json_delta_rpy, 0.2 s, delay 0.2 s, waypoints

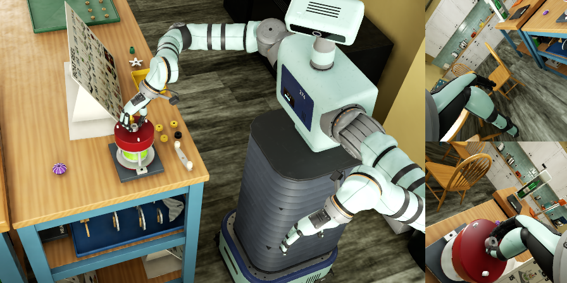R 584 -122 155, 2 -2 -100, 100 9 2, 15, tips 12 26 104, 20 54 105, 5 54 105. L 356 448 248, 0 0 -100, -100 0 0, 81, tips 13 10 103, 18 -89 104, 3 -90 105. Base. Camera 841 877 1188, -32 -61 -73, -92 39 8

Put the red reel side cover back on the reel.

{"right": {"position": {"x": 0.1, "y": 0.3, "z": -1.0}, "rotation": {"roll": 0.0, "pitch": 0.1, "yaw": -0.1}, "grip": 0.18, "thumb": {"thumb_x": 0.0, "thumb_y": -0.9, "thumb_z": 0.0}, "index": {"index_x": 0.0, "index_y": 0.1, "index_z": 0.0}, "middle": {"middle_x": 0.0, "middle_y": 0.2, "middle_z": 0.0}}, "left": {"position": {"x": 0.1, "y": 0.2, "z": 0.0}}, "base": {"forward": 0.0, "left": 0.2, "turn_left": 0.0}}
